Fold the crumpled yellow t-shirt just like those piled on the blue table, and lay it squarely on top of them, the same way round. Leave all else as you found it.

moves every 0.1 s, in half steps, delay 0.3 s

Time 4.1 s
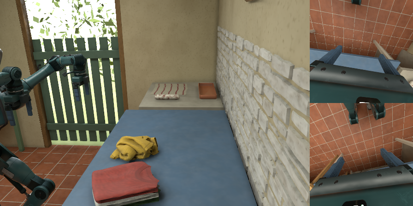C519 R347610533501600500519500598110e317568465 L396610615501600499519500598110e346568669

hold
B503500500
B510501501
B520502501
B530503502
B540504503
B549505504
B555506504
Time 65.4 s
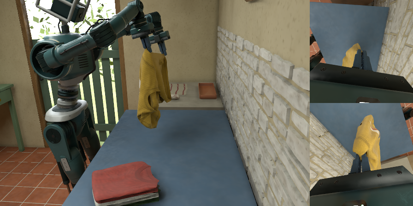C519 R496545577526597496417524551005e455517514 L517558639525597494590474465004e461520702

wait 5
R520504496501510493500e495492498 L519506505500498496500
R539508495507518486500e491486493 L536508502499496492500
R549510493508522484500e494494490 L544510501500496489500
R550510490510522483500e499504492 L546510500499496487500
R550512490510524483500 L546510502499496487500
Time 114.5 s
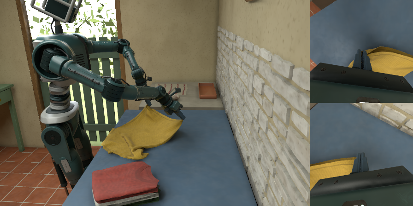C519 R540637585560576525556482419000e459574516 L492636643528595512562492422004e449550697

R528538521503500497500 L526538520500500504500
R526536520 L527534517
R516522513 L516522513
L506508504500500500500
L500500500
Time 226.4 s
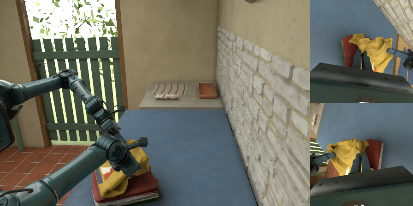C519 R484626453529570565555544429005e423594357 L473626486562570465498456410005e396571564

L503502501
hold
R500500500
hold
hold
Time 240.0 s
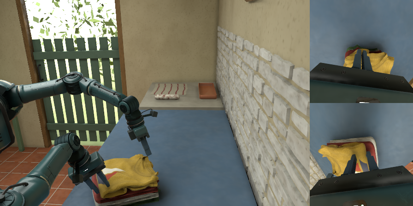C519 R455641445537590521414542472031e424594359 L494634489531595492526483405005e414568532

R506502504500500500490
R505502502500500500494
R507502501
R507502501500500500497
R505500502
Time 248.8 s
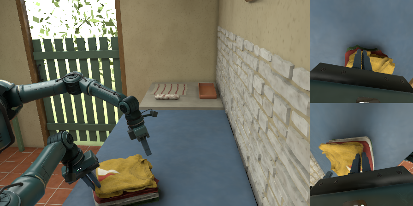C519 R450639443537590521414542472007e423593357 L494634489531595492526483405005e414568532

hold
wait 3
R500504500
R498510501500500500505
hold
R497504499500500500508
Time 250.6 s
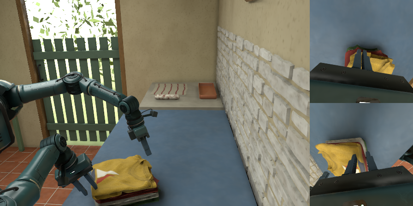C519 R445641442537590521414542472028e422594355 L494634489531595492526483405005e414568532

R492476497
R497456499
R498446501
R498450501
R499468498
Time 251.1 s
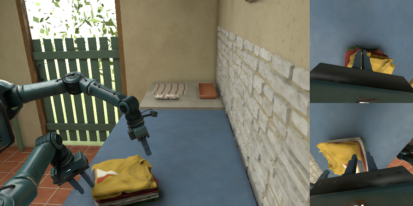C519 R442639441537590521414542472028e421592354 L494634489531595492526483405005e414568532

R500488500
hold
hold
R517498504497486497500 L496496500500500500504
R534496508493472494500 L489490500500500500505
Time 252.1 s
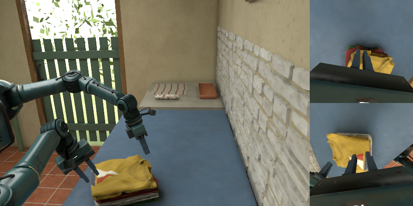C519 R447628442537590523421543457028e423587355 L492632489531595492526483405009e414567534

R539492510491468493500 L490490502499502498505
R539494510492468492500 L488490503
R539494510493466494500 L487490501498500501500
R539494510493466494500 L487490501
R539494510493466494500 L488490503498500501505
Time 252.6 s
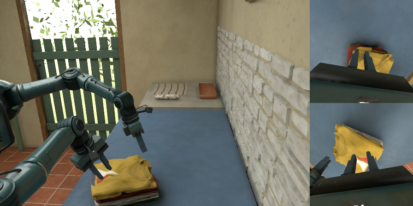C519 R459626445533590527443542430031e424585356 L489630489532594490525481405017e412565538

R539494510491466493500 L488490503
R539494510491466493503 L488490503497500499503
R538494508493466494500 L487490501
R538494508493466494500 L489490500
R538494508493466494500 L489490500500502500500e492486508
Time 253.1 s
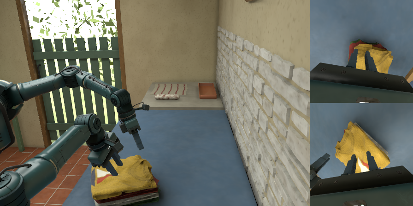C519 R469624447529591530470539413031e426584360 L486627490532594489525480405025e410563541

R539494510493466494500 L488490503498502501505
R539494510492466492500 L488490503
R539494510491466493500 L488492503497500499500
R538494508491466493500 L488490503
R540494507493466494500 L490490502499500498505
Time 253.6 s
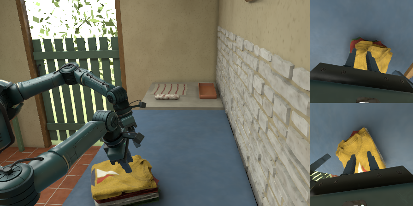C519 R480623449524592532500533406034e429582366 L483624490532594487524478405030e408560544

R538494508493468494500 L489490500
R535496507493470494500 L490492502498500501500
R522498506494480496500 L492494501
hold
hold
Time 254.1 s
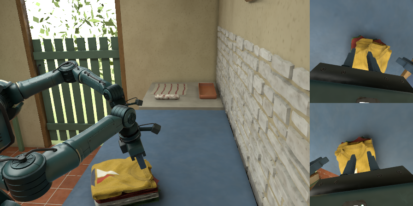C519 R490621452519593532531525408034e433581375 L480622491533593486524477406035e406558547

hold
R501518491 L500516500
R499536483500500500503 L498534501
R500546478 L498542501
R500544478 L498540501e504512498
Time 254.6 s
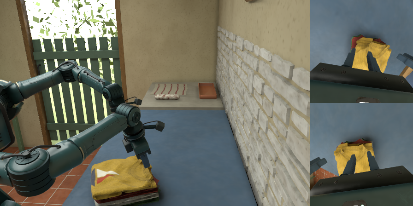C519 R492621452518593531536523410034e434580378 L479621491533593485524477406035e405558548

R498544479 L496540500
R499542481 L496540500
R500538489 L498536501
R500534496 L501532502
R501530497 L500530500
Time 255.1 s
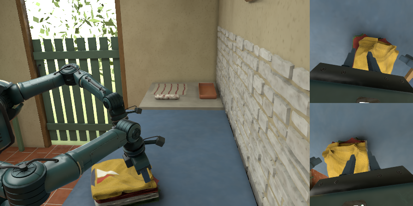C519 R492633446518593531536523410037e432586373 L478632491533593485524477406035e407562548

R500526500500500500493e497504497 L499526498500500500495
R500516504 L498516496
R498504505500500500493 L500506496500500500492
R496498506 L502498495
R496498506500500500494 L503496492500500500492
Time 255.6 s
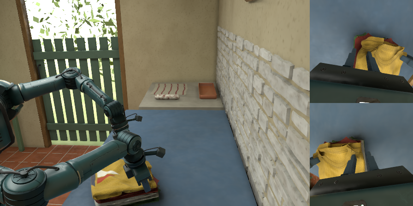C519 R492641445518593531536523410031e431589372 L478640491533593485524477406032e408566547

R499498507
R499498507500500500491 L501498493500500500495
R497498508500500500491 L501498493
R497498508500500500497 L501498493500500500496
R499498507 L502498495
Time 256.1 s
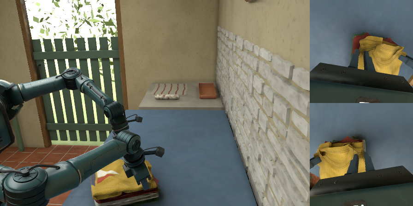C519 R491641447518593531536523410014e432589373 L479640489533593485524477406011e408567546

R498498505 L502500495
R496498506 L501500493
R498498505 L501498493
R500500504
hold
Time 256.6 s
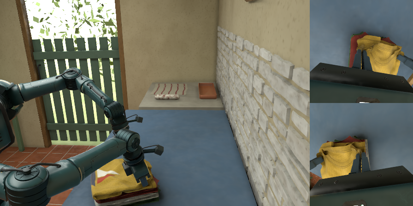C519 R490641449518593531536523410004e432589374 L479640488533593485524477406004e409567545

hold
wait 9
R501490502 L503492501
R504482505 L503484503
R505478507 L504478505
R505482507 L503480507e496486502
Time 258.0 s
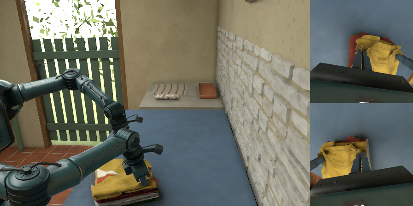C519 R490640450518593531536523410004e432589375 L479639487533593485524477406004e409567544

R508488510 L506490510
R512494512 L508498514
R514500514 L509502516
R514502514 L509502516
R512502514 L511502515
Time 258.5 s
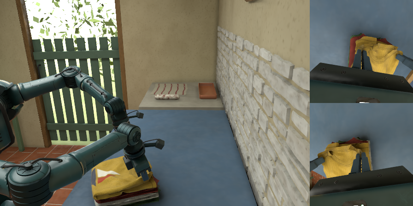C519 R491636451518593531536523410004e433587377 L480635488533593485524477406004e409564545

R512502512 L508504514
R508508508 L506510508
R503516503 L501518502
R500522500 L500522500
R500520500 L500520500
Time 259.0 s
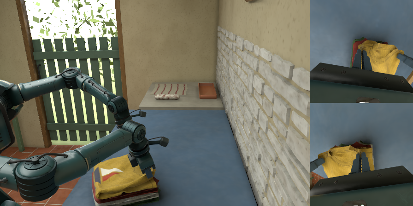C519 R495636454518593531536523410004e434587382 L483635492533593485524477406004e408566546

R500512500 L500512500
hold
hold
hold
hold
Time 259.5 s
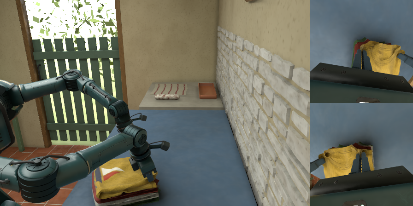C519 R495640455518593531536523410004e434589383 L483640493533593485524477406004e409568546

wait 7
R500502500500500500508 L500500500500500500508
hold
hold
hold
R500500496500500500506 L499500503500500500506
R502498490 L498500510
R505498487500500500506 L497500514500500500506
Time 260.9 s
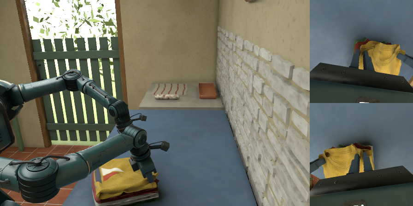C519 R495641455518593531536523410012e434589383 L483640493533593485524477406012e409568546

R507500486 L496500517
R506500484500500500503 L495500515
R505498485 L496498512
R504496488500500500503 L498496512500500500506
R504496490 L498496512e494490507
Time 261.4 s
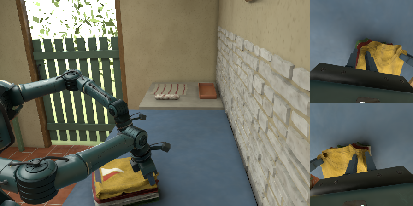C519 R496641453518593531536523410024e434589382 L482640495533593485524477406024e408568548

R505490491 L496490510
R503478492 L497478508
R503468492500500500504 L499468507500500500504
R503466492 L499466507
R493468488504500498506 L487468505499502498506
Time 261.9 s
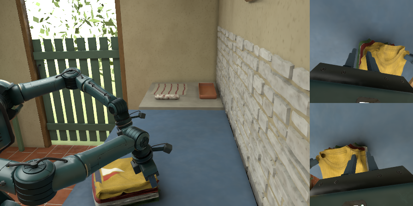C519 R498639450518593531536523410030e434588380 L481639498533593485524477406030e406567550

R474468480506498498500 L470468500498502494500
R461468475507498497506 L456468494494502492506
R457468475509498496500 L452468494494502492500e466474534
R458468477509496496506 L452470494494502492506
R459468474509496496500 L451470492495504493500
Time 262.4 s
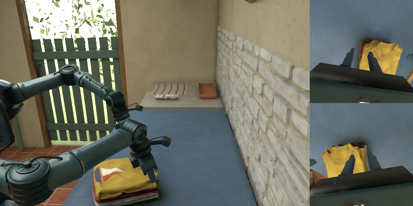C519 R496631446519593533537525410040e432585374 L478630500534593484523476406040e403563554

R459468474510498498506 L451470492495504493506
R458470477510498498500 L452468494494502492500
R457470475507496497506 L452470494494502492506
R457468475507496497500 L452470494495502493500e464484524
R459468474510498498506 L452470494497504493506
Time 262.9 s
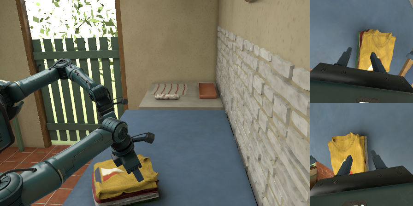C519 R484622440521589541540531414058e426584359 L465622498541589479518469407058e393557563

R459468474510498498500 L452468494496504491500
R468476481506498498500 L463476494495502493500
R484488492502498499500 L481488497
hold
hold
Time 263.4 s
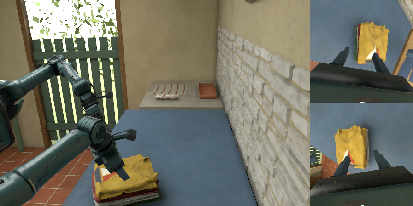C519 R473614433523584549543536417070e417583346 L452614496547584474513464408070e383554571

hold
R482482484499504498500 L483484507503502501500
R466466466497508497500 L468466511506502500500
R456456458494508496500 L458456513508502499500
R456458458494508496500 L458458513506504500500
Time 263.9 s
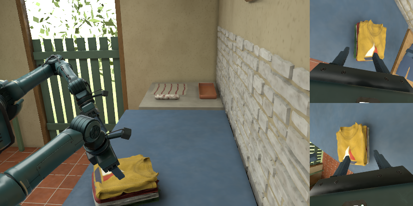C519 R471612432523584550544537418070e415583344 L450612496548583473513463408070e381554572

R459460459494508496500 L460460514506504500500
R459460459494510496500 L460460514506502500500e465482510
R457458459494510496500 L459460515509502501500
R460462462495508498500 L462462514507502501500
R475478476 L477476507504502500500
